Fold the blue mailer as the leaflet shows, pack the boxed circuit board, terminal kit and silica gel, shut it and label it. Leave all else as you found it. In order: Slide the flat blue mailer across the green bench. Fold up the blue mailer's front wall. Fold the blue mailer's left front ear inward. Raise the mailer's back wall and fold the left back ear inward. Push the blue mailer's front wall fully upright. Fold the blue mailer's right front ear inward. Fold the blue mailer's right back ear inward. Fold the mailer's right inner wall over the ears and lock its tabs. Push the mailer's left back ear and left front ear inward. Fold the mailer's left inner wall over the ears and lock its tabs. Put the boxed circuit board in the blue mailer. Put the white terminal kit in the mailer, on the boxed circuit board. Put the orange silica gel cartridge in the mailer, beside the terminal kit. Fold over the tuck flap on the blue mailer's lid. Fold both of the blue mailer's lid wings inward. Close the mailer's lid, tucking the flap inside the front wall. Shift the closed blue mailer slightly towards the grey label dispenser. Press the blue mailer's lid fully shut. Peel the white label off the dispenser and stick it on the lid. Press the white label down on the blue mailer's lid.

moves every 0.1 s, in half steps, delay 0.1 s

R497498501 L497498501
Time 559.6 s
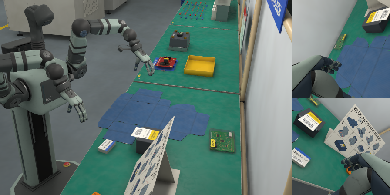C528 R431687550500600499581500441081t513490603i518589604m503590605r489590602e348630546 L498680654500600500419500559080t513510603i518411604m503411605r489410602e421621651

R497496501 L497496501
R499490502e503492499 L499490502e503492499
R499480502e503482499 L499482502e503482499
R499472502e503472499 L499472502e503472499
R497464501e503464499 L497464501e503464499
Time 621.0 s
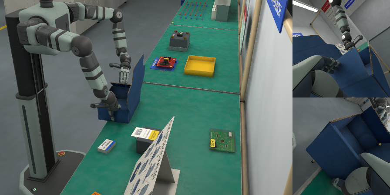C528 R461734619501600500524500597004t513532603i518548604m503549604r490549601e434622585 L467711681485577438481559578080t513511603i518411604m503410605r489410602e455633760

L501502494503502499500t500498501i500506502m500501500r500503500
L508506488504514487500t500495501i500509501m500505500r500506500
L516510481506526474500t500492501i500512501m500509500r500509500
L517512477507528472500t500489501i500511500m500511500r500510500
L515514478509524477500t500490501i500510500m500512500r500510500
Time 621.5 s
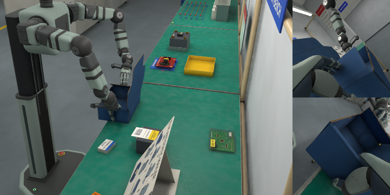C528 R461734619501600500524500597004t513532603i518548604m503549604r490549601e434622585 L469713679488580442498559581074t512506604i518422606m504416605r489418602e458633754

L511516481508516484500i499511500m499512500r500511500
L509516482508512488500t500497499i499512500m500512500r500511500
L505518485508506493500t500497498i499511500m500512500r500511500
L502516486511502496500t500494499i500511500m500512500r500511500
L502516487514500498500t500491500i500498500m500498500r500505500
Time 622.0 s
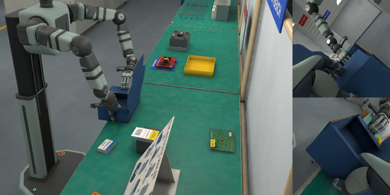C528 R461734619501600500524500597004t513532603i518548604m503549604r490549601e434622585 L471717674491585448515553584047t513495605i518435606m504434605r489435602e461633747

L502514487516500499500t500494500r500505500
L500514491519500498500t500494500i499507499m500502500r500504500e509484482
L496516489521500497500t500494500i500509499r500501500e509480482
L497516488524498496500i500508499e511474472
L497516488526500497500i500503499m500502499r500501500e512474466
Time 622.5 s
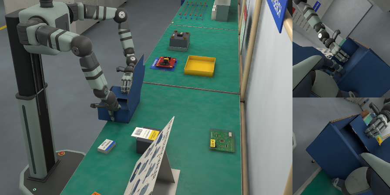C528 R461734619501600500524500597004t513532603i518548604m503549604r490549601e434622585 L472720673494593463516538591040t513491605i518440605m504437605r489440602e464627742

L496516489528500498500t500493500e511472463
L497516492528500498500i500501500
L497518492529500496500
L498518495529500496500t501491499i500503500m500502500
L499516497527500495500t501489499i500505500m500503500
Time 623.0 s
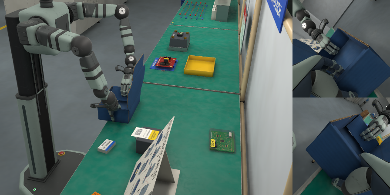C528 R461734619501600500524500597004t513532603i518548604m503549604r490549601e434622585 L472724673498599487517513598039t512491605i518441605m504438604r489441602e466619732

L500516500524500496500t501488499i500506500m500504500
L498510499516500499500t501488499i500507499m500504500r500501500
Lt501487498i500508499m500504500
Lt501486497i500508498m500505499r500501500
Lt501484497i499508498m500504499r500502500
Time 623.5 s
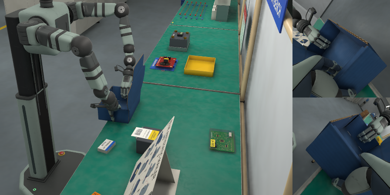C528 R461734619501600500524500597004t513532603i518548604m503549604r490549601e434622585 L472727674501600502518498598027t513485604i518446605m504444604r489442602e466616726

L496502494t501483497i499508498m500504500
L496502494t501483496i500508498m500504500
L497502496497500501500t502482496i500508498r501502500
L500504500t502480495i500509497m500503499
L501504503497500501500t502480495r500502500
